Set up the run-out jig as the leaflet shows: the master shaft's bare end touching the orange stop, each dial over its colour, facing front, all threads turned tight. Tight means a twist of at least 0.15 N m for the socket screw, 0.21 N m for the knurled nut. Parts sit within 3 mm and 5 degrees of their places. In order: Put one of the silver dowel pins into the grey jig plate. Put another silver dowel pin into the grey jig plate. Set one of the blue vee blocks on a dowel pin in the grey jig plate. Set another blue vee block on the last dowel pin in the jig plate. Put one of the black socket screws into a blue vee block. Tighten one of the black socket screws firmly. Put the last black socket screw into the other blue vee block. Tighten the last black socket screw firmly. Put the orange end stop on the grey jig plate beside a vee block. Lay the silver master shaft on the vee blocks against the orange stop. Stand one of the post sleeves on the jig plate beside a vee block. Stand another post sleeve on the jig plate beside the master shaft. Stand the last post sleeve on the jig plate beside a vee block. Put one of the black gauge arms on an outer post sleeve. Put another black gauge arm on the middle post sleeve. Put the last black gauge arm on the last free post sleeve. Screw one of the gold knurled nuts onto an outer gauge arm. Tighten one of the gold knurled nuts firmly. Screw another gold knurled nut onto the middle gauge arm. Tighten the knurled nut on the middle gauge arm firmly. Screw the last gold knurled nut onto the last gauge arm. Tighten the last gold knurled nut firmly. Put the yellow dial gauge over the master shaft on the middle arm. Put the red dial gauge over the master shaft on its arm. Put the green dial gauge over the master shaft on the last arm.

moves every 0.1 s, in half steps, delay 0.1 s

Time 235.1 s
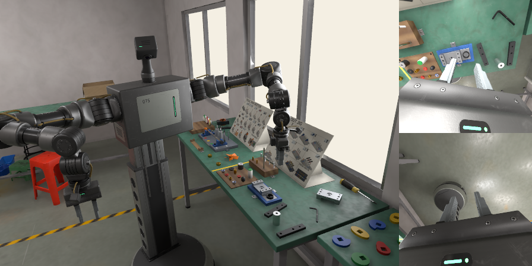C521 R392656445500600500408500460041e335570453 L584658526500600500490500401043e587566583

L498498506 B519499473
R500496506 L501498510
R502496506 L503498512498498500500
hold
hold
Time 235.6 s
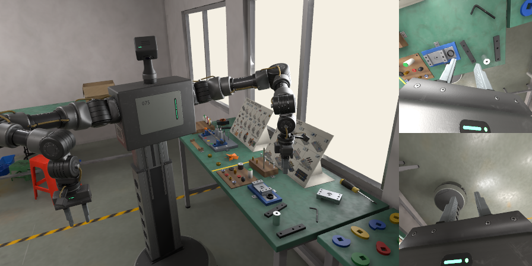C521 R389656444500600500406500465041e332570453 L585657516500600500486500401043e590566572

L498500496
hold
hold
hold
hold
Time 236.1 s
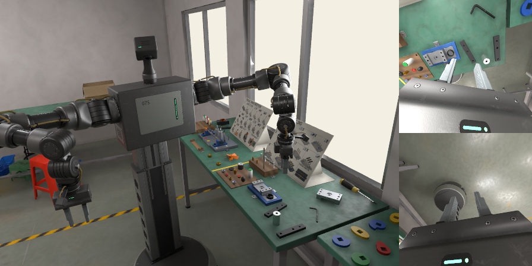C521 R388656443500600500406500465041e332570453 L584657516500600500486500401043e590566572

hold
L498500496
L489500481
L478502461
L467508436500502500500
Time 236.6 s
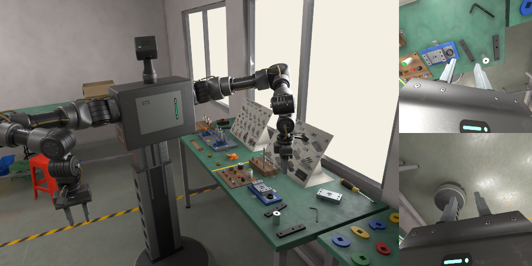C521 R388656444500600500406500465041e332570453 L582657512500600500486500401043e589566568

L458518418
L454540412
L458560420500502500500
L469582439
L480594459e473556443
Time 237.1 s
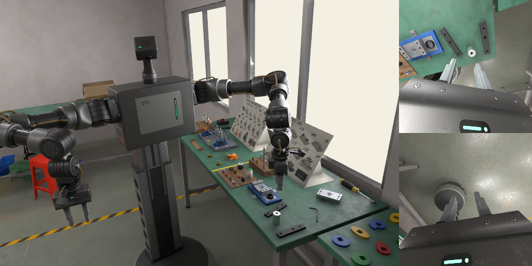C521 R388656443500600500406500465041e332570453 L572669493500600500484500401043e581574547

L489596481
L496588492
L500568500
L500542500
L500520500
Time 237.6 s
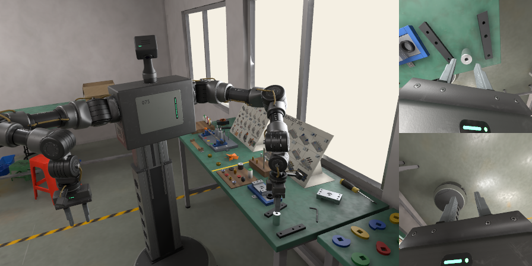C521 R389656443500600500406500465041e332570453 L571688490499600500484500401043e578586541

hold
hold
hold
hold
L502514498
L502530496
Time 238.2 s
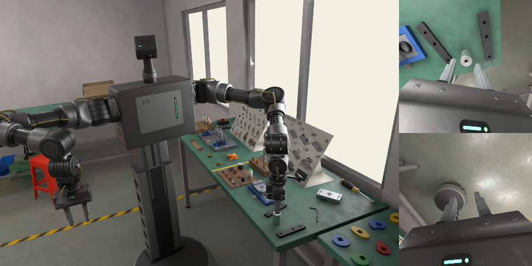C521 R388656444500600500406500465041e332570453 L571690490500600500484500401043e578587541

L500540496
L500538498
L500532500500500498500
L500524502
L500512500
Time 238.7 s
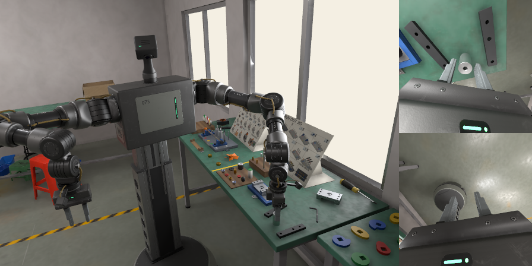C521 R388656444500600500406500465041e332570453 L571698489500600500484500401043e575593539

hold
hold
L500500500500500500460
L500500500500500500460
L500500502500500500460
hold
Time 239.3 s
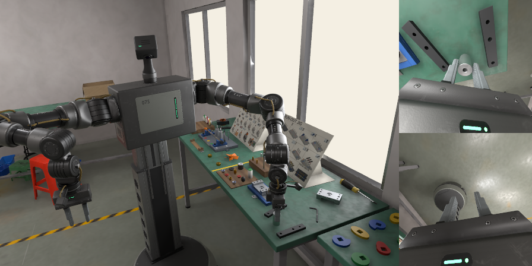C521 R388656444500600500406500465041e332570453 L571699489500600500484500401029e575594539

L500496500
L500478500
L500456500
L500426500
L500404500
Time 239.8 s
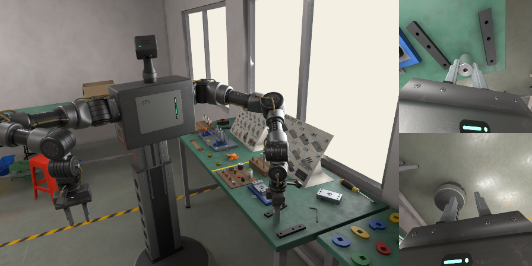C521 R389656443500600500406500465041e332570453 L571693489500600500484500401029e577588541

L500390500e511424515
L500388500e505422512
L500388502e505424518
L502388504e503428520
L513398521502502502500e510438534
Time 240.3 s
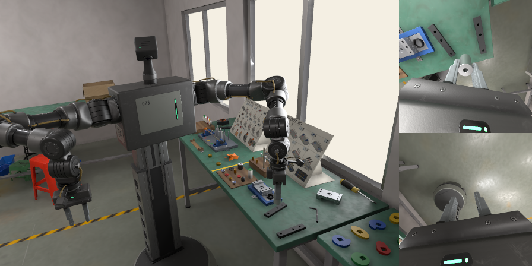C521 R388656443500600500406500465041e332570453 L571666489501600500484500401029e579570545

L524408539e516442549
L537436554500504500500e523458561
L541464562500506500500e525476565
L535486552e521490551
L524494535
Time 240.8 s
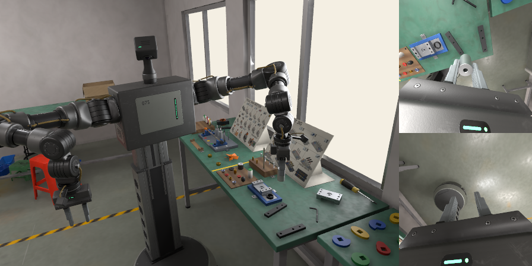C521 R388656444500600500406500465041e332570453 L578649501500600500481500402029e585561560

L511498515500502500500
hold
hold
hold
hold
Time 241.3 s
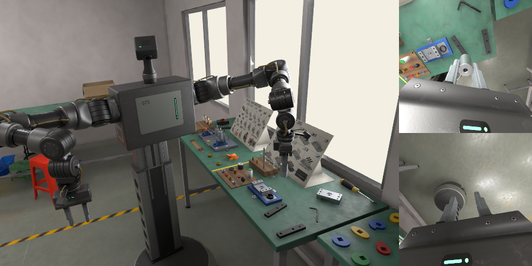C521 R388656443500600500406500465041e332570453 L580649504500600500480500402029e586561562

hold
B499500501
B495500508
B486500521
L500498506 B476499535
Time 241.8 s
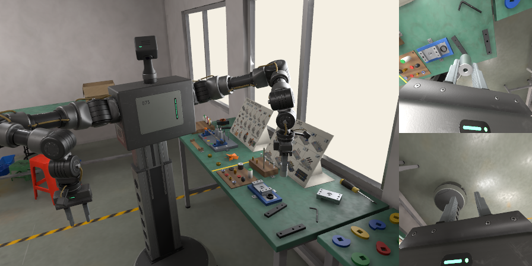C521 R391656443500600500407500463041e335570452 L581649507500600500482500402029e585561569

R502494508 L501498512 B467499544
L501496512 B459499553
B455498561
L496496502 B452498569
R500502498 B452498570
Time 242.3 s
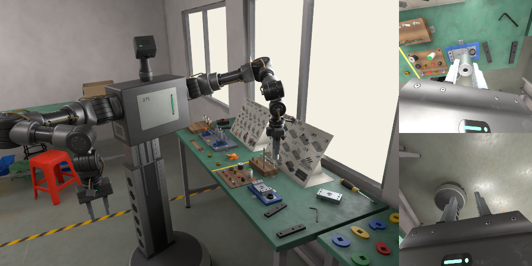C521 R408656453500600500417500444041e352570450 L581649557500600500503500400029e570561620

B454498567
B460498560
B466499551
R498502496 L500500494502500500500 B475500537
B485500522
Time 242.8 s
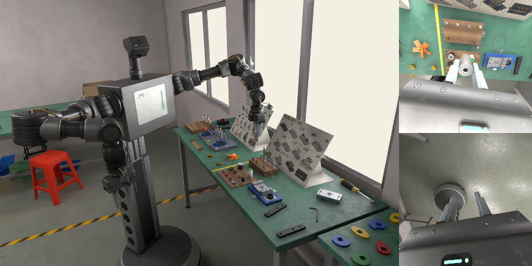C521 R423656468500600500431500427041e368570451 L568649607500600499525499403029e546561662

R500504494 B494500511
L504500492 B500500512
R502502498 B501500524
L502502502 B501500540
R502496506 L501500510 B500500553
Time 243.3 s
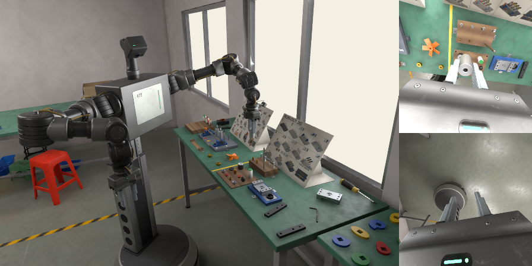C521 R429657469500600500436500423041e378570450 L566649616500600501531501405029e541561672

B500500562
R502498502 B500500570
L500500500 B500500574
B500500576
B501500576
